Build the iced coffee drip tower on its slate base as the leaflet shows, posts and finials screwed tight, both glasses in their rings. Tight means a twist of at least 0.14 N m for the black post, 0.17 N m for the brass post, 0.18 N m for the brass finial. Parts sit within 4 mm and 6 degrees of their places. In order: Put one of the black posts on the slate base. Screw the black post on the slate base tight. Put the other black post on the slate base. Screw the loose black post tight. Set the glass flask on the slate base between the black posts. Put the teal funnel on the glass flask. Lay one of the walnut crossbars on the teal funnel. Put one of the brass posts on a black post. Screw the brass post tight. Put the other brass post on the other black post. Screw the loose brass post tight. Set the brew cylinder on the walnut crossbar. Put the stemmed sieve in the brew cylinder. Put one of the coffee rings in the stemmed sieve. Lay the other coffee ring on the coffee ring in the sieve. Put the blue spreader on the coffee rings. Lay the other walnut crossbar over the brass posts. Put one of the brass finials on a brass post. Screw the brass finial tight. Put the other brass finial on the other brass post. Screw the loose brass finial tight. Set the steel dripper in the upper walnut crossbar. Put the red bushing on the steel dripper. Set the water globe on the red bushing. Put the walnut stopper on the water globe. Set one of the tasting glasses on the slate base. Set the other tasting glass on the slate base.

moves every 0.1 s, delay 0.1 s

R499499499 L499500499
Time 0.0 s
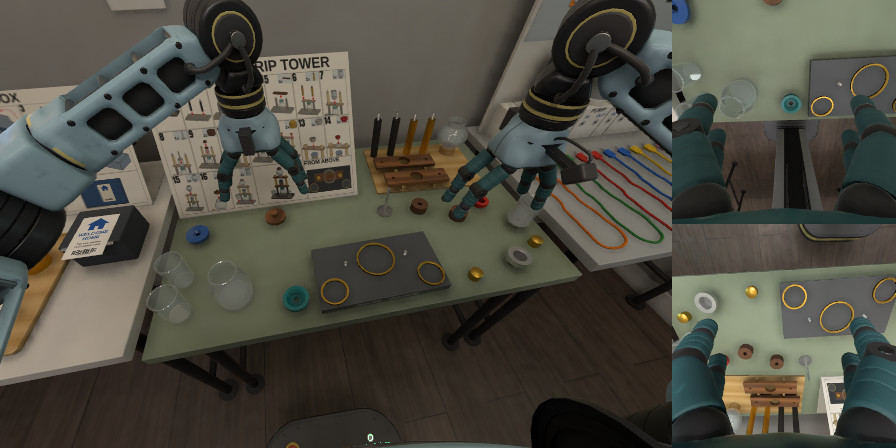C550 R567575323500600500401500485112t519434631i519566631m481566631r481434631e620553279 L474577334500600500599500515111t519566631i519434631m481434631r481566631e420549287 E492550

E507507
E522523
E535536
E535535
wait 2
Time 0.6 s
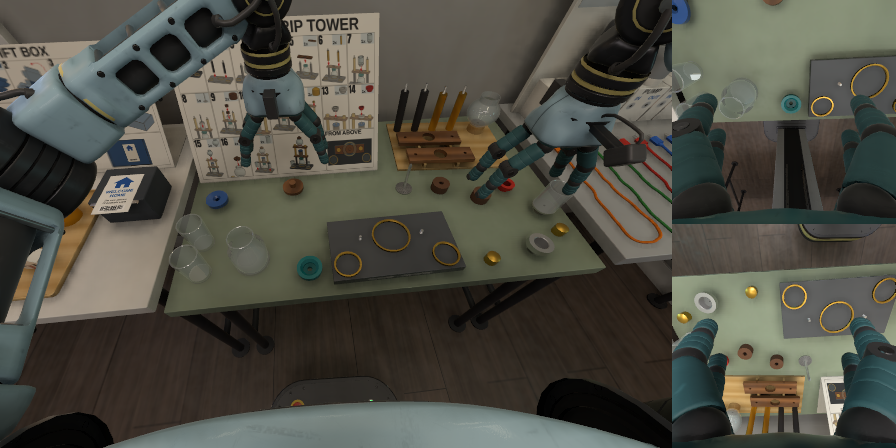C557 R578572316500600500400500498112t519434631i519566631m481566631r481434631e625550266 L487575339500600500600500503111t519566631i519434631m481434631r481566631e428546299 E499557

hold
hold
hold
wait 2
B501497502
B504491508
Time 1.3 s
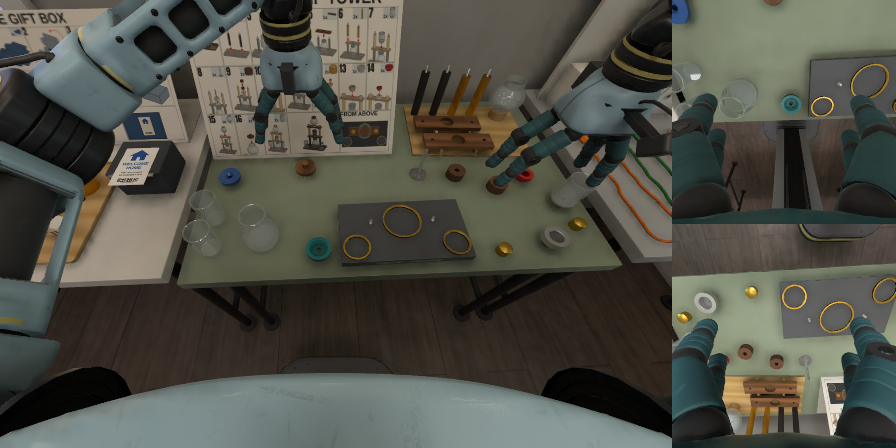C559 R580571315500600500400500500112t519434631i519566631m481566631r481434631e626550263 L490575340500600500600500500111t519566631i519434631m481434631r481566631e430546301 E500558

R500500499 L500499499 B508481517
B512471525
B516462533
B520454539
B524448545
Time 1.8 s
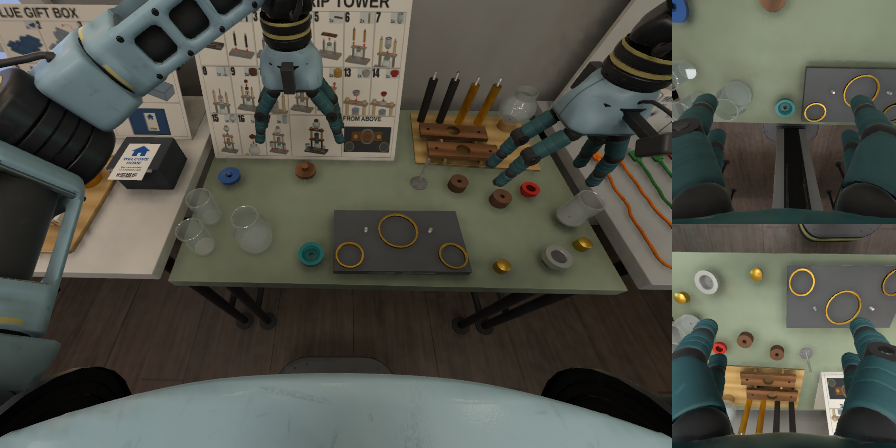C559 R580572315500600500400500500112t519434631i519566631m481566631r481434631e626550264 L490574340500600500600500500111t519566631i519434631m481434631r481566631e430546301 E500558

B526442550
B528439555
B529436557
B530435557
B530435557
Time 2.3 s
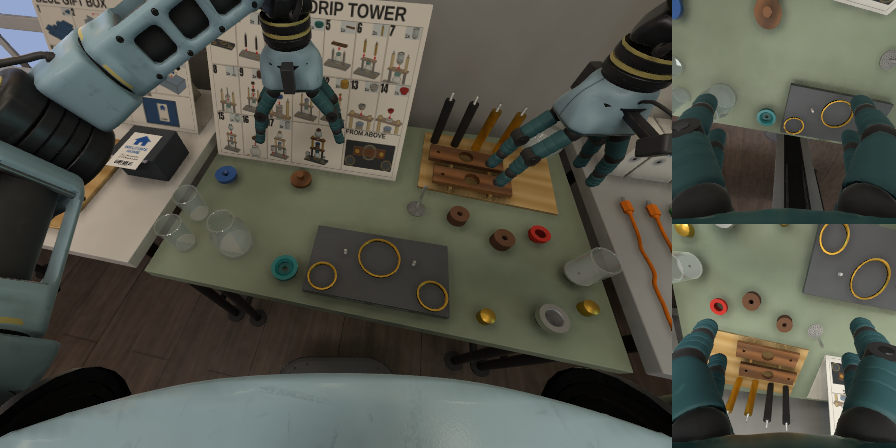C559 R580572315500600500400500500112t519434631i519566631m481566631r481434631e623550260 L490574340500600500600500500111t519566631i519434631m481434631r481566631e428546301 E500558

B529437555
B527441552
B524446547
B521452542
B518459536
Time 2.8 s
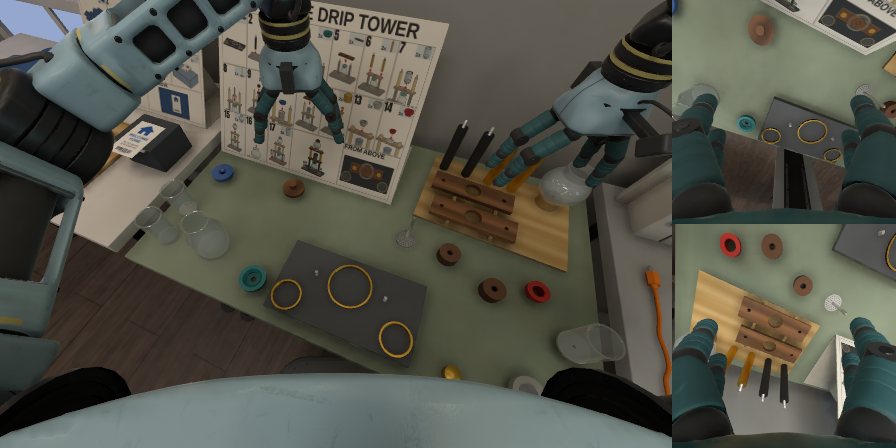C559 R580572315500600500400500500112t519434631i519566631m481566631r481434631e623550260 L489574340500600500600500500111t519566631i519434631m481434631r481566631e427546301 E500558

B514468528
B510477520
B506487511
hold
hold
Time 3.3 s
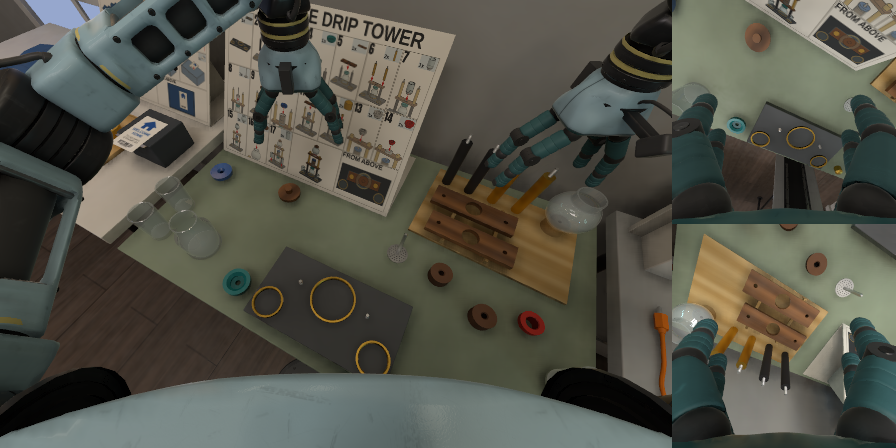C559 R579572314500600500400500500112t519434631i519566631m481566631r481434631e625550263 L489574340500600500600500500111t519566631i519434631m481434631r481566631e428546300 E500558

hold
hold
hold
hold
hold
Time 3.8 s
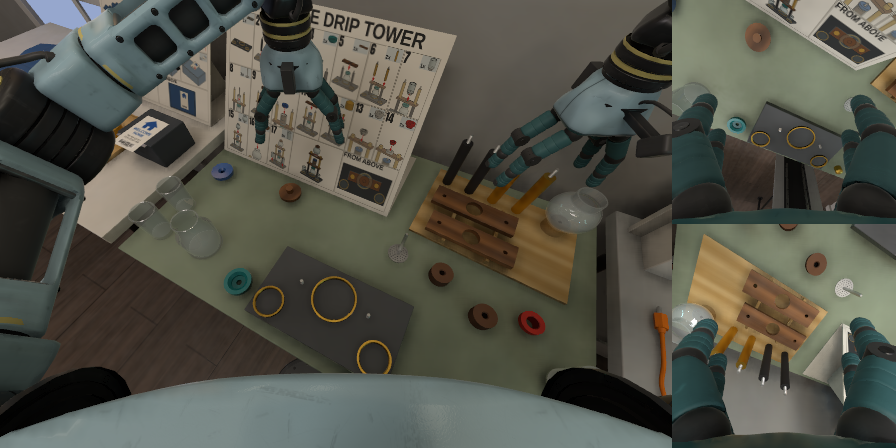C559 R580572315500600500400500500112t519434631i519566631m481566631r481434631e626550263 L490574340500600500600500500111t519566631i519434631m481434631r481566631e429546301 E500558

hold
R500502508500495500500t500511500i500490500m500490500r500510500
R503507519500490500500t500512500i500488500m500488500r500512500e496498509 Le501501500
R506514534500480500500t500511500i500489500m500489500r500511500e492500516
R508519546501471500500t500510499i500490499m500490499r500510499e489499521
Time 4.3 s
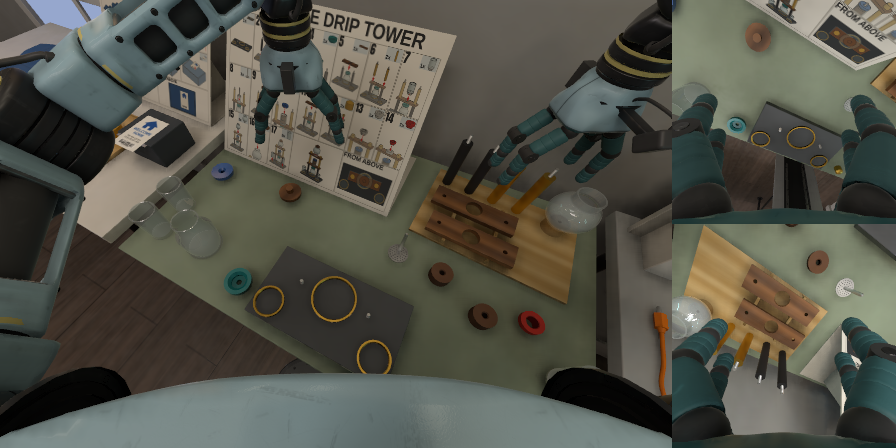C559 R581574320500600499400500491094t519446631i519555632m481555632r481445632e625549266 L490574340500600500600500500111t519566631i519434631m481434631r481566631e429546301 E500558

R509524556501463500500t500511500i500489500m500489500r500511500e484500527 Le501499500
R510528562501457499500t500502500i500496500m500496500r500504500e480501532
R511529565502455499500t500515500i500477500m500477500r500523500
R511527564502456499500t500504500i500495500m500495500r500505500
R510524558502460499500t500518498i500475497m500475497r500525497
